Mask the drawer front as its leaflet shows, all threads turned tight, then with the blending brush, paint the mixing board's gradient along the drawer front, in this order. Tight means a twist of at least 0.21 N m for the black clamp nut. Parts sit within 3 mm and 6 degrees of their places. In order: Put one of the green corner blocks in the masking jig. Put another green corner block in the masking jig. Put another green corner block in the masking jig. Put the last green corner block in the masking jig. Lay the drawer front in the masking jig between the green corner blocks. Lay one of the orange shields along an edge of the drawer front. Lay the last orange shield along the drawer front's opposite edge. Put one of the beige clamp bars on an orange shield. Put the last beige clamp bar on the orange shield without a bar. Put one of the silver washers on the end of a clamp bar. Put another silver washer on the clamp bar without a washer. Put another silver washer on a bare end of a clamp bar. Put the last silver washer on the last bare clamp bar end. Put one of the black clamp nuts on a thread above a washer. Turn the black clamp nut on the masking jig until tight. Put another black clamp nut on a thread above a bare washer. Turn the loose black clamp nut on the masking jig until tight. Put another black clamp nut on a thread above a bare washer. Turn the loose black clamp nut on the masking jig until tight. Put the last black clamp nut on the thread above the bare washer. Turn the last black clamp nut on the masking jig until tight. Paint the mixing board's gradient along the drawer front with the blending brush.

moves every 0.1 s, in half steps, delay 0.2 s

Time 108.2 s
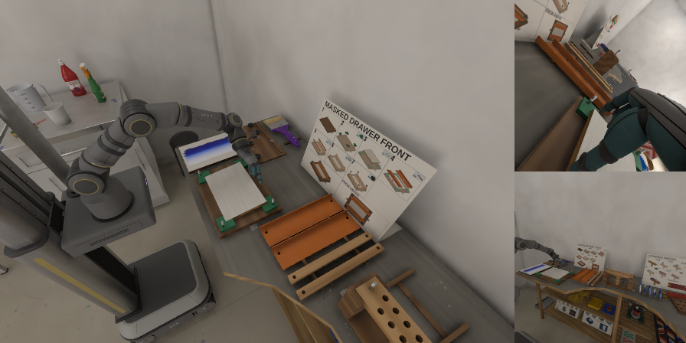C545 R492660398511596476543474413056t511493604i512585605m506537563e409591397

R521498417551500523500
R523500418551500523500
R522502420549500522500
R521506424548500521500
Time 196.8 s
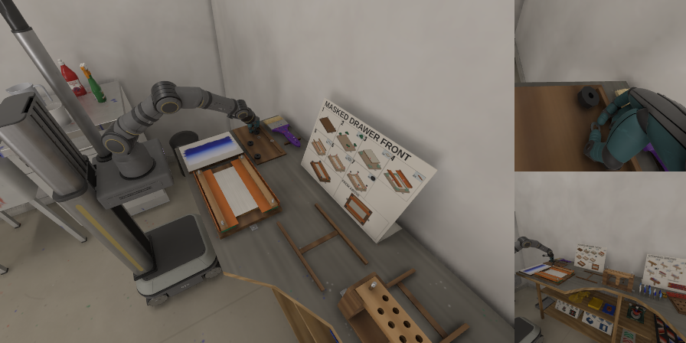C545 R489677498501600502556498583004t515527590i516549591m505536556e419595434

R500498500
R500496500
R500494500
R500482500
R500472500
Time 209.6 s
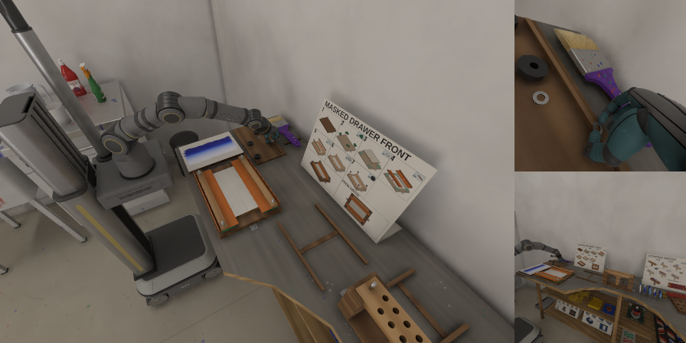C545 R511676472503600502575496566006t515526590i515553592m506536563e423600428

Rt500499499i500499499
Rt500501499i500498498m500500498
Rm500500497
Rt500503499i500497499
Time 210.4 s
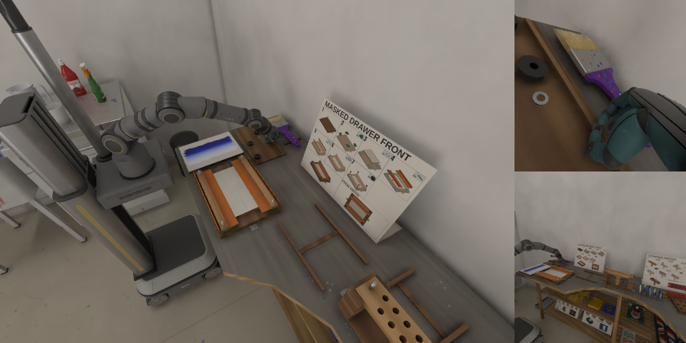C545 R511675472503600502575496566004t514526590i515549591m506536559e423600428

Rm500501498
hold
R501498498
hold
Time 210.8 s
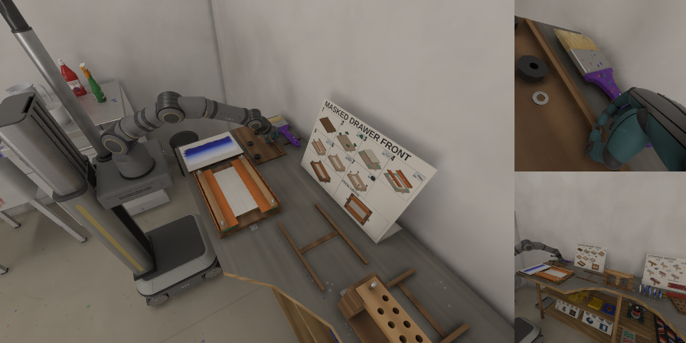C545 R511675472503600502575496566004t515526590i515549591m506537556e423600428

R501496498
R500488500
R500476500
R500466500
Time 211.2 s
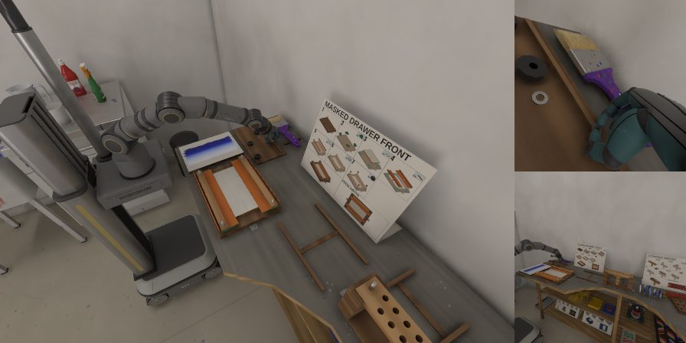C545 R511675472503600502575496566004t515526590i515549591m506537556e423600428

R500458500
R500456500
R500454500
R500450497
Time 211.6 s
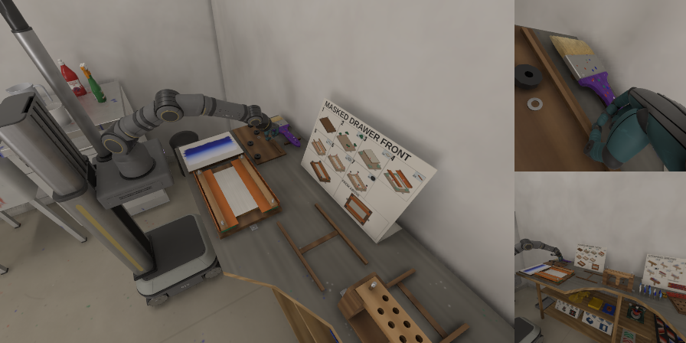C545 R511671472503600502575496566004t515527590i515549591m506537556e422599428

R499446492500502500500
R498446470500506500500
R497452441500514500500
R495464408500522500500
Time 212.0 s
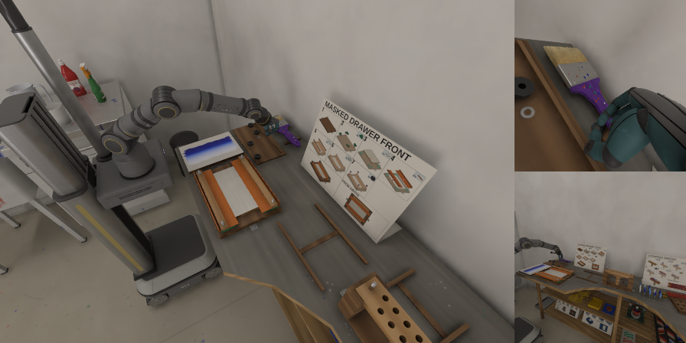C545 R511663471503600502575496566003t515527590i515548591m506537556e420596428

R494478384502528501500
R494490368500532503500
R493496360500532503500t500503499i500497499
R492500354499534502500
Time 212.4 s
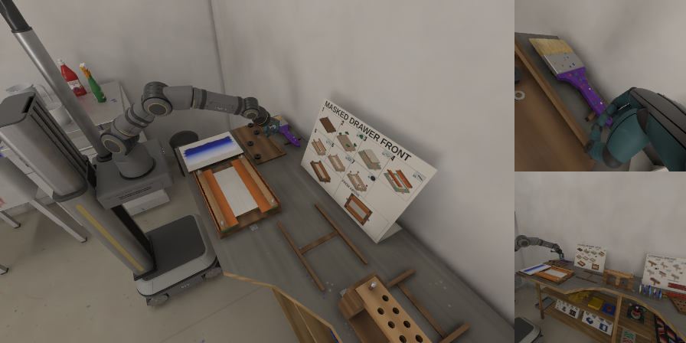C545 R510658458503600502582496557003t515527590i515548591m506537556e416590424

R492500354499534502500
R492500354499534502500
R491500356499534502500
R492498354499534502500
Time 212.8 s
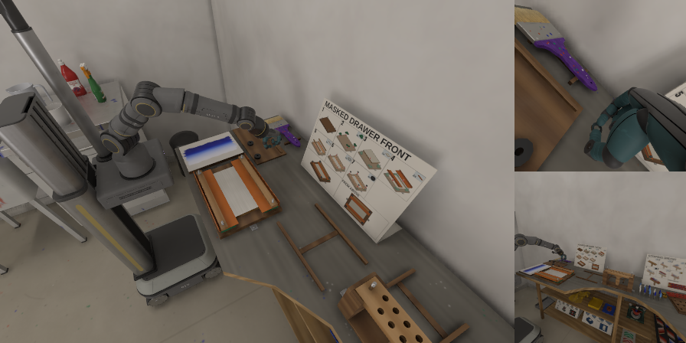C545 R510658437503600501591497542003t515527590i515548592m506537556e412587418

R492500354500534500500
R492500354500534500500
R492500354500534500500
R493500357499534502500
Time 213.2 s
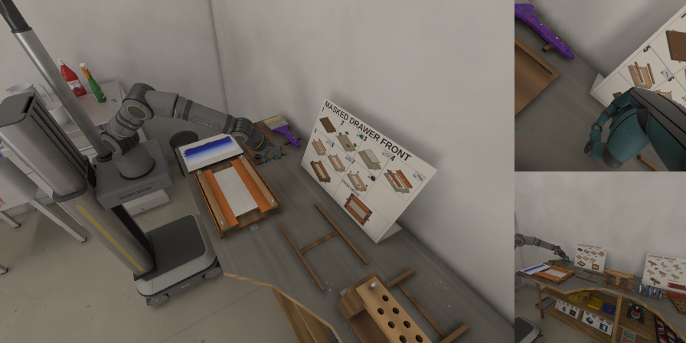C545 R509658415502600501597497526003t515527590i515548592m506537556e410586412

R494500356499534502500
R493502363499532502500
R493504373499530502500
R494508394500526500500
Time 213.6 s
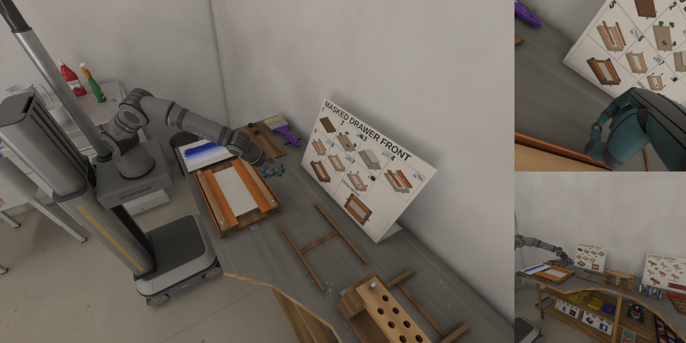C545 R508658393502600500600498508003t515527590i515548592m506537556e409587407

R495516424500518500500
R498518452500512500500
R499516476
R500508490
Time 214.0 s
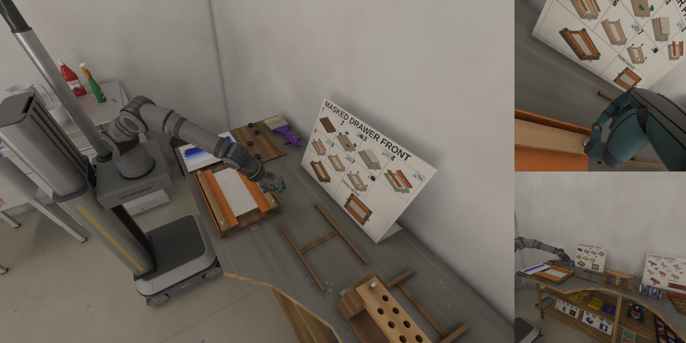C545 R507659377502600500600498496003t515527590i515548592m506537556e410591403

hold
hold
hold
hold
hold
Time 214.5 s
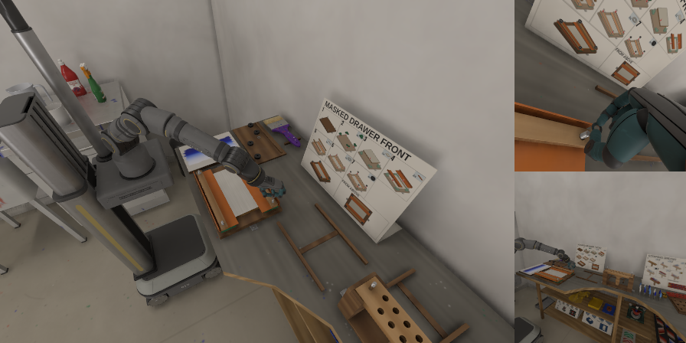C545 R507661375502600500600498494003t515527590i515548592m506537556e410592402

hold
R500500503
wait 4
R500504500
R500508500
R498514499
R498514499
R500514500
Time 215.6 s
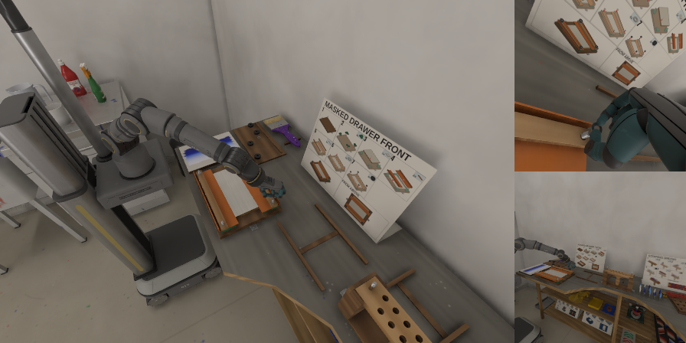C545 R507662375502600500600498494003t515527590i515548592m506537556e410592402

R500512500
R502510501
R499508502
R499508502
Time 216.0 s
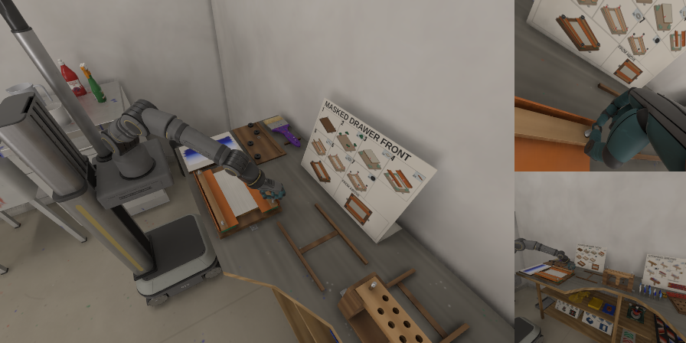C545 R507664375501600500600499494003t515527590i515548592m506537556e411593401

R499508502
R502508501
R502510501
R502512501
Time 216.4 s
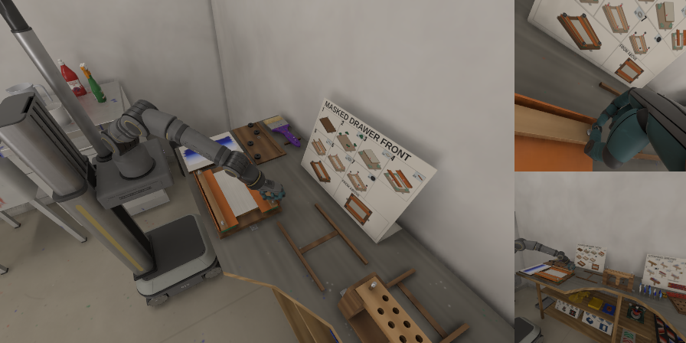C545 R507665375502600500600498494003t515527590i515548592m506537556e411593401

R502510501
hold
hold
R502502501
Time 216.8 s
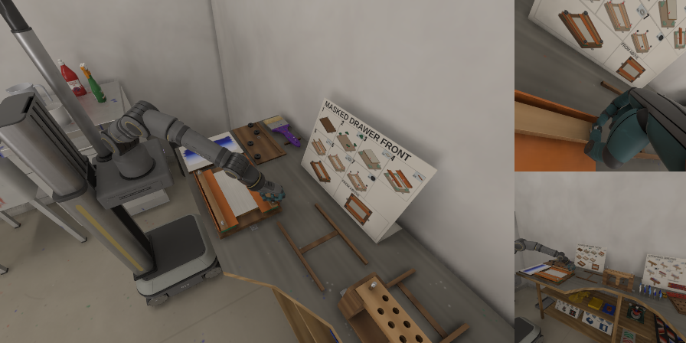C545 R507667375501600500600499494003t515527590i515548592m506537556e411594401

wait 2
Rt500501500i500499500
Rt500501500i500501500
Rt500499500
Rt500498500i500502500
R500500500t500497500i500503500
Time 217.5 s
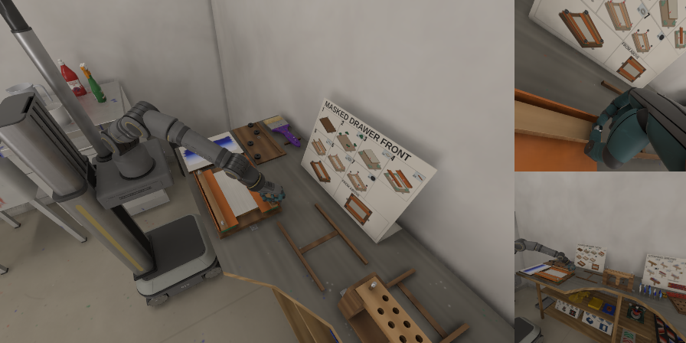C545 R507667375502600500600498494003t515527590i515548592m506537556e411594401

hold
Rt500499500i499503500
Rt500501500
Ri499502500
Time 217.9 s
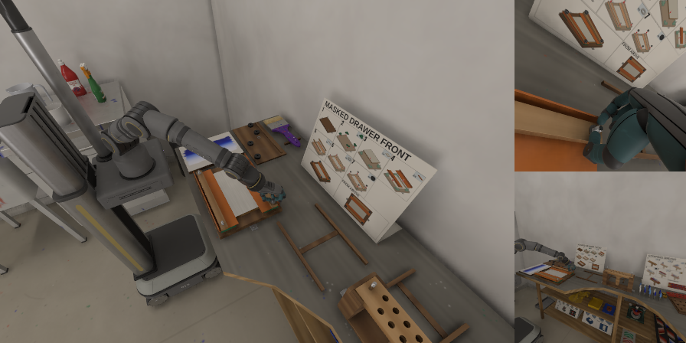C545 R507667375502600500600498494007t515524590i515550591m506537556e411594401

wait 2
R502496501t500499500i499502501
R500480503
R499462507
R499444530499500502500i499502500m500500501
R495440560501500506500i500501499m500499503
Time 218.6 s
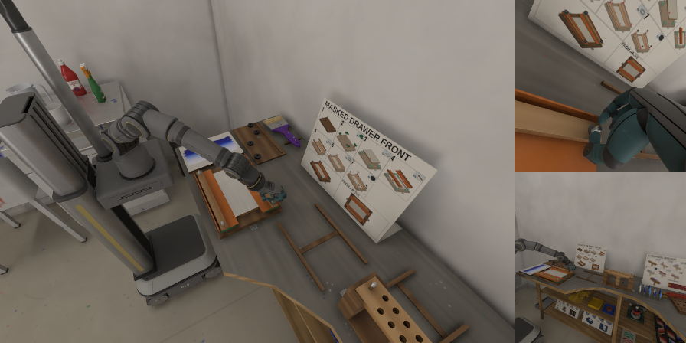C545 R507666375502600500600498494008t514524590i515554592m506537556e411594401

R492452605501500508500m500500505
R487470642501500511500m500500505
R486486669501500511500
R483494682500500510500
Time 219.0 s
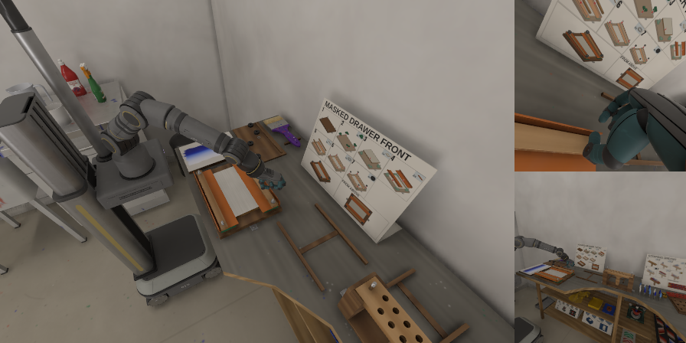C545 R506658385499600500600501494009t514524590i515555591m506537559e409589406

R481498688501500508500m500500501
R479500690
R480500693501500506500
R481500691500500503500
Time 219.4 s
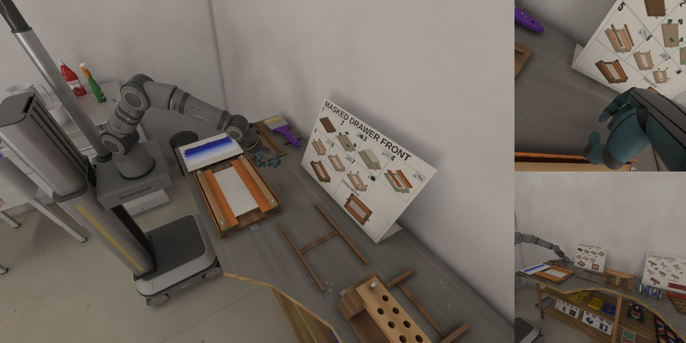C545 R503657412494600500600506494009t514524590i515555591m506537562e407582419

R480498693500500500500
R480500693
R480498693499500494500
R479500690499500492500
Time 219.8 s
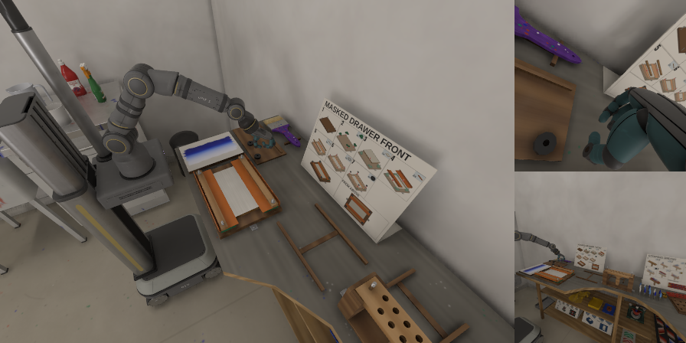C545 R500657440493600500600507494009t514524590i515555591m506537562e405579433

R479506684499500489500e484514585
R479518668499500486500
R485542629
R490566585500500490500
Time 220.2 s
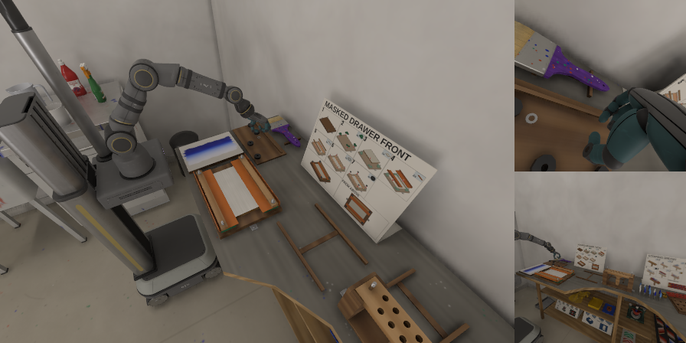C545 R497658469497600500600503494009t514524590i515555591m506537562e402579447

R496572543
R499564517
R499542504
hold
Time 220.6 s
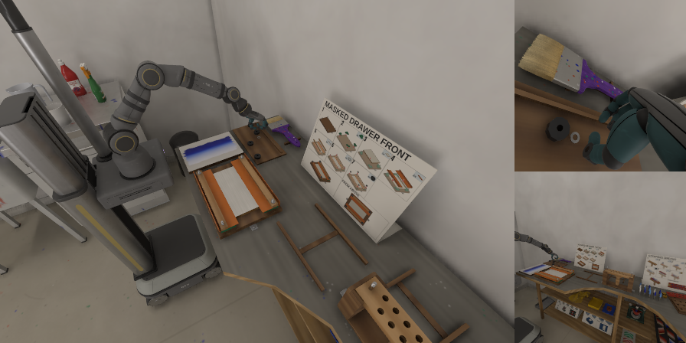C545 R495666482502600500600498493009t514524590i515555591m506537562e402584457

hold
hold
hold
R501500498
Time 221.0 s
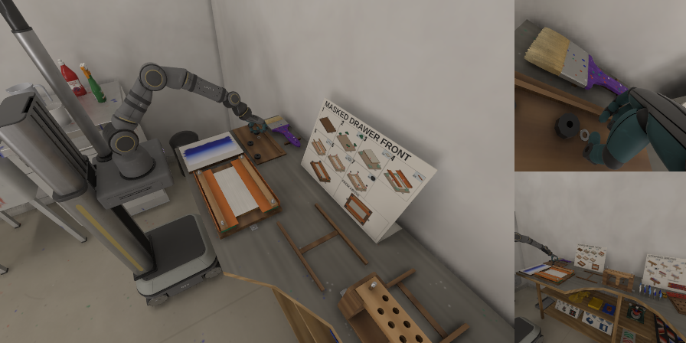C545 R495670483502600500600498494009t514524590i515555591m506537562e403586459

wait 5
R500500497
hold
hold
hold
R501516498
R501532498
R501542498
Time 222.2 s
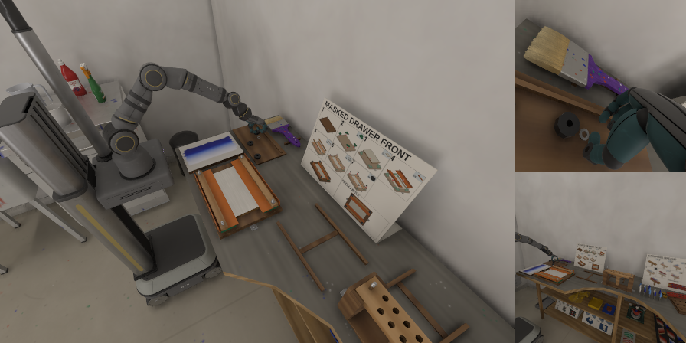C545 R495671482502600500600498494009t514524590i515555591m506537562e403586459

R500542497
R498530499
hold
R500506500
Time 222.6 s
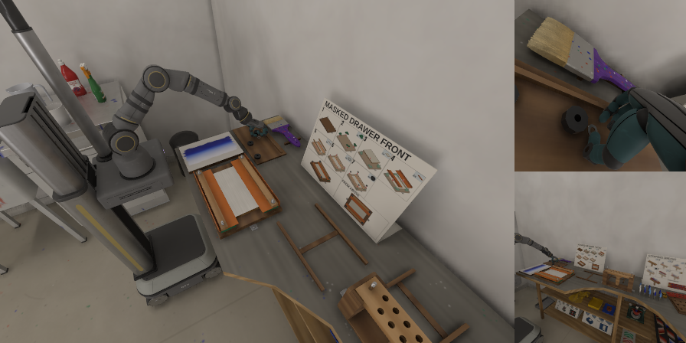C545 R495676482502600500600498493009t514524590i515555591m506537562e404588460

hold
Rt500501500i500499500
Rt500503499i500497499m500500498
Rm500500497
Rt501504499i501497499
Rm500500497
Ri500498500m500500497
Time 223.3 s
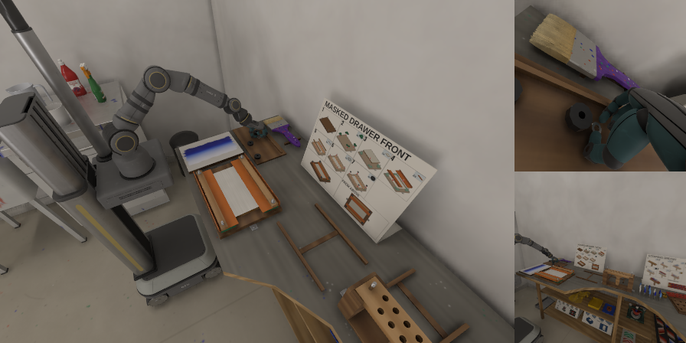C545 R495677482502600500600498494007t514525589i515553590m506537560e405589461

R501500498t500502500
Rt500502500i500498500m500500497
Rt500503500
Ri500497499m500500498
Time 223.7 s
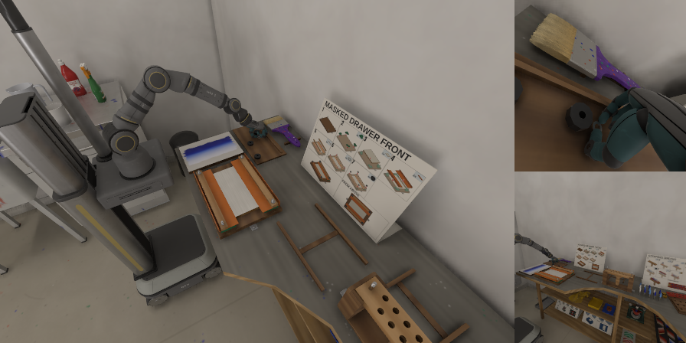C545 R495678482502600500600498494004t515527589i515551590m506537557e405589461

Rm500501498
Rt500504499
hold
hold
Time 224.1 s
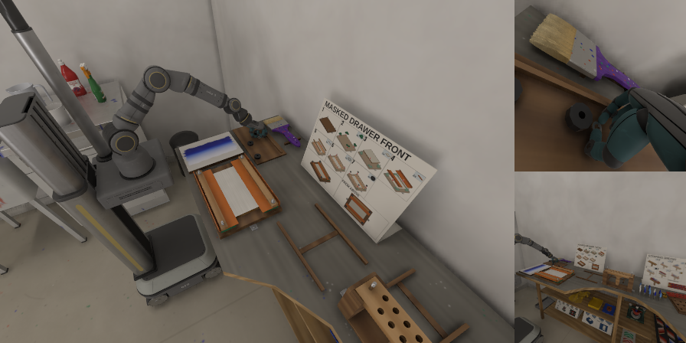C545 R495677482502600500600498494004t515528590i515551591m506537554e405589461

hold
R501500498
hold
hold
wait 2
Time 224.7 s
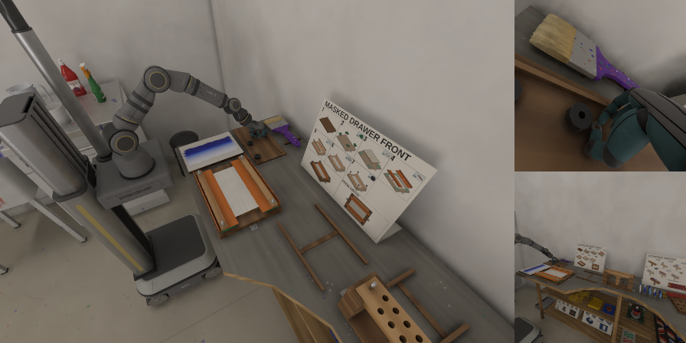C545 R495677482502600500600498494004t515528590i515551591m506538553e405589461

R501498498t500503499
R501494498t500502500i500498500m500499501
R501484498t500502499m500499502
R500470500m500499503
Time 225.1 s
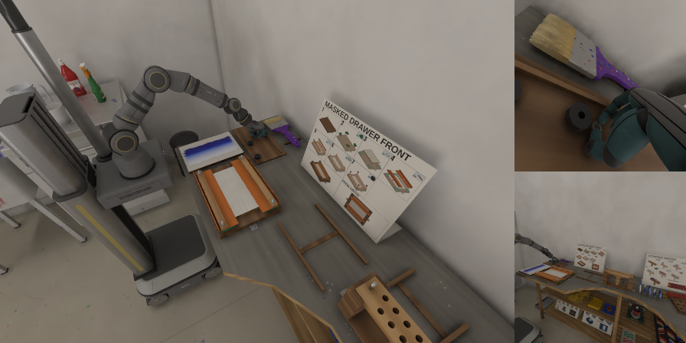C545 R495677482502600500600498494004t515528590i515551591m506538553e405589461

R500462500
R500456500
R500456500
R500454500
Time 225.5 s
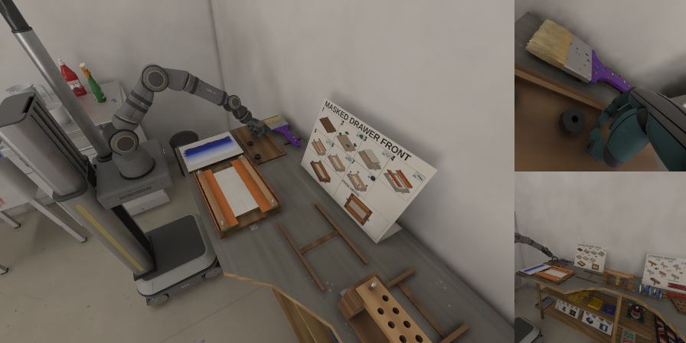C545 R495673482502600500600498494004t515528590i515551592m506537556e404587460

R501454498
R501450496
R497446485499500504500
R494442469499500507500
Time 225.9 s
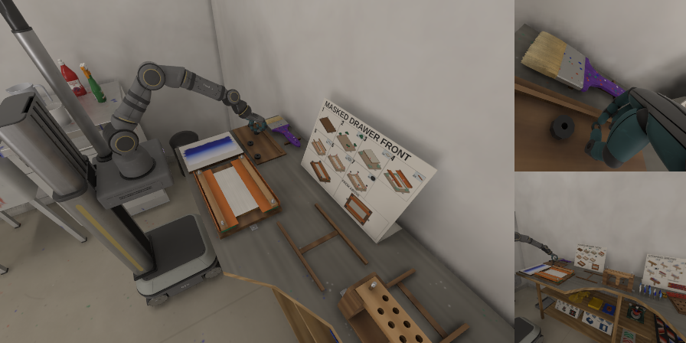C545 R495667482502600500600498494004t515528590i515551592m506537556e402584458

R485452439500500513500
R479466408502500517500
R474482383502500520500
R470492369502500520500
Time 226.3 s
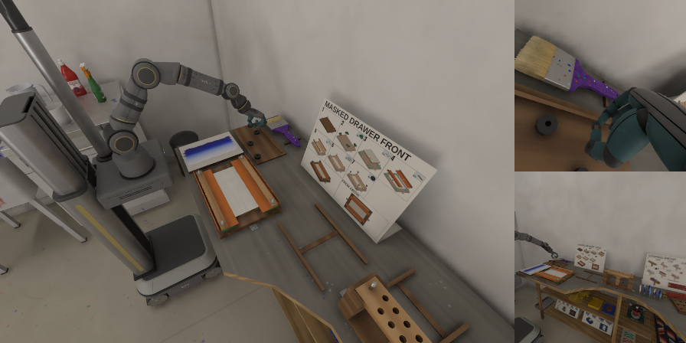C545 R494659477499600500600501493004t515528590i515551592m506537556e401581453

R468496363502500517500
R466498361501500514500t500501500m500500501
R466500358500500513500t500501500
R469500379501500511500t500503501i500496501m500500506
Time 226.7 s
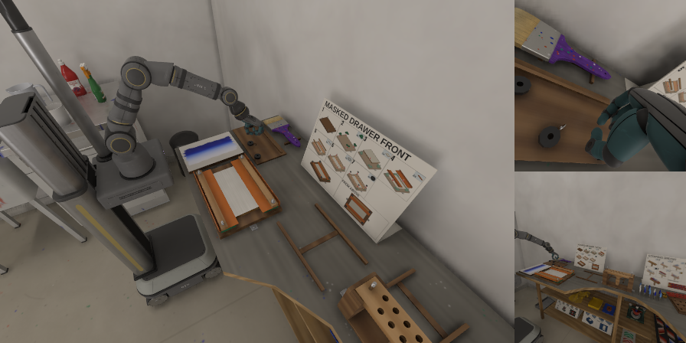C545 R489657458489599500599511494001t515530589i515550591m506537556e399576443

R480500417
Rt500503501i501496501
Rt500503501i501495500
Rt500503500
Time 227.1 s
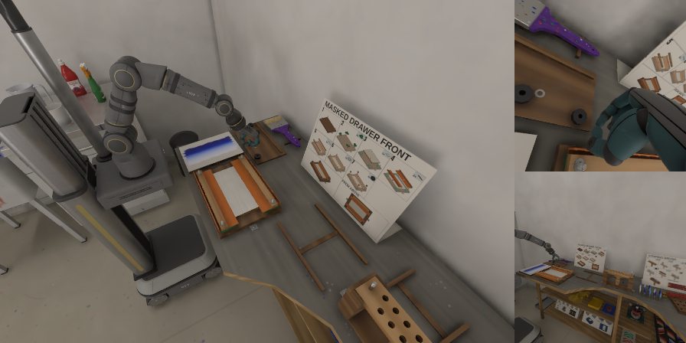C545 R485657441484599501599516494000t515532590i515547592m506536562e396573435

Rt500504500i500497499
Rt500501499i500498498
R500500503500498500500t500502499i500497498m500500499
R504498511500490497500t500498499i500501499
R505496522501480496500t500493500i499507500m499500500
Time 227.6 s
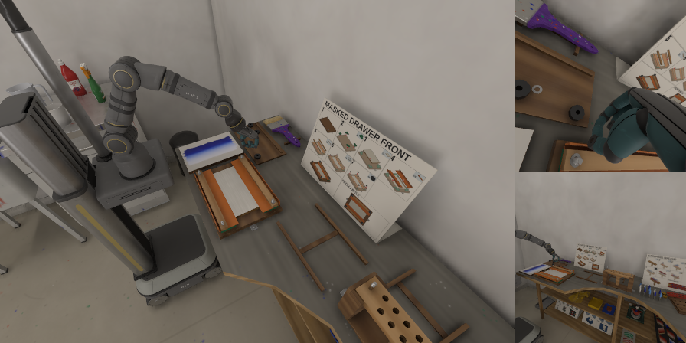C545 R485657440484599501598516494000t515534591i516544592m506537562e396573434

R509496536501468493500t500491501i499511500
R512496549500456490500t500492500
R515498561501446486500
R516500570503436484500
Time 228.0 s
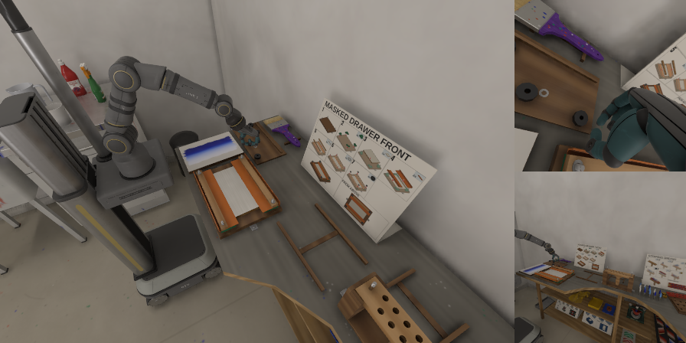C545 R486657443486599499599514504004t514528591i515551592m505537562e396573433

R516500575505432484500
R518504576507430485500
R519514575509430486500
R517530568507436488500
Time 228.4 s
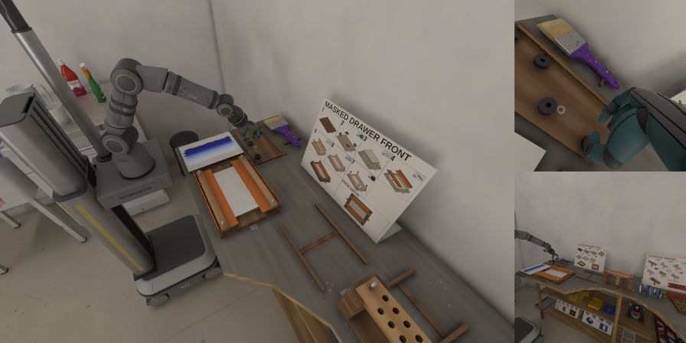C545 R488657453494600497593507535009t514524590i515554592m505537562e398574430

R512552551508452491500
R507564532506470492500
R505564517
R502552507
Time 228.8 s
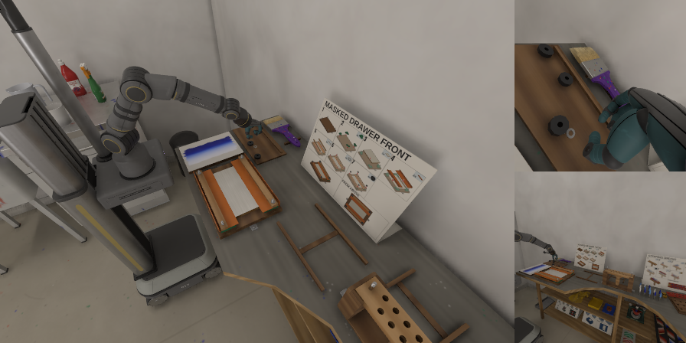C545 R490662463500600500578500563009t514524590i515554592m505537562e404578425

R500534503
hold
hold
R500502500
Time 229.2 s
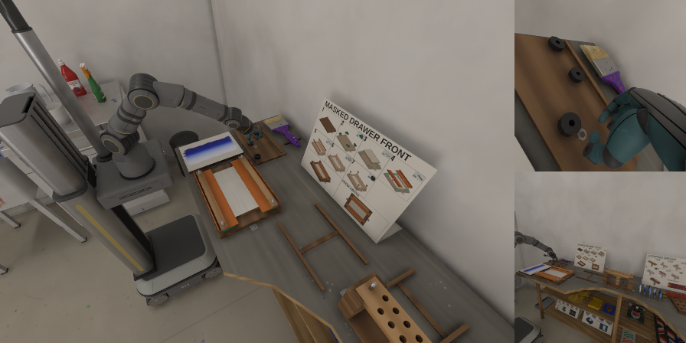C545 R491670464501600501575498566009t514524590i515554592m505537562e409583422

hold
hold
R500516500
R500532500
R500544500
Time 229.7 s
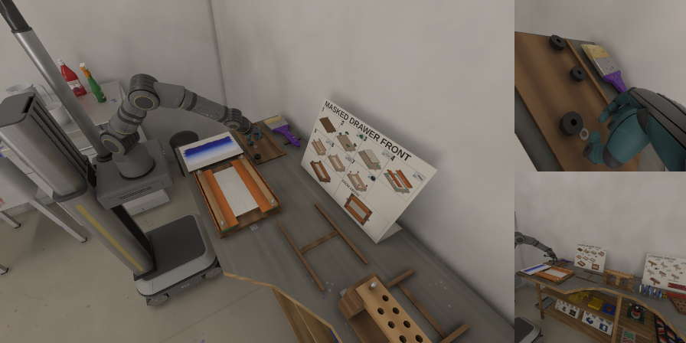C545 R491670465502600501575498566009t514524590i515554592m505537562e409583422

R500544500
R500530500
hold
hold
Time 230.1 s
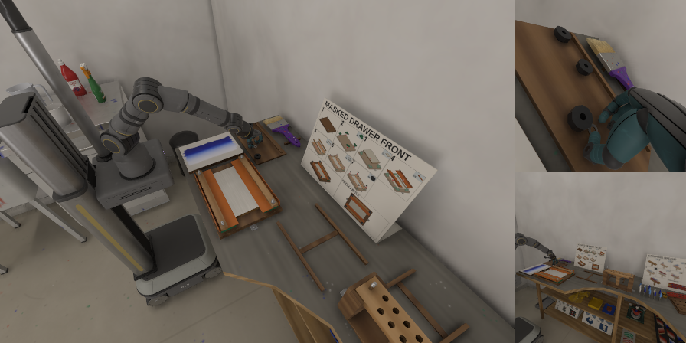C545 R491676465501600501575498566009t514524590i515554592m505537562e412585421

hold
Rt500503500i500497500
Rt500505500i500495500
hold
Ri500495500
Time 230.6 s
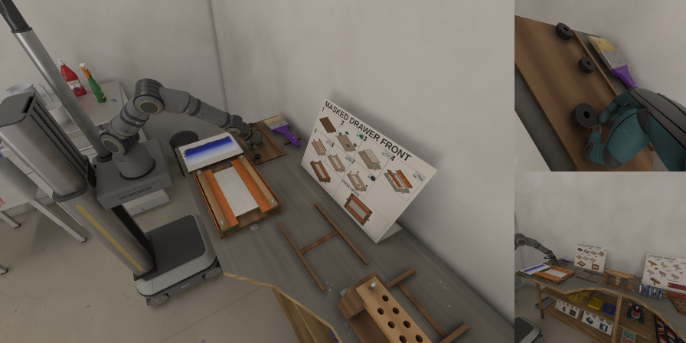C545 R491677465502600501575498566007t514525590i515554591m505537562e412586421

Rt500498500i500499500
Rt500499499i500498499
Rt501501498i501496498m501500497
Rt501503498i501495498
hold
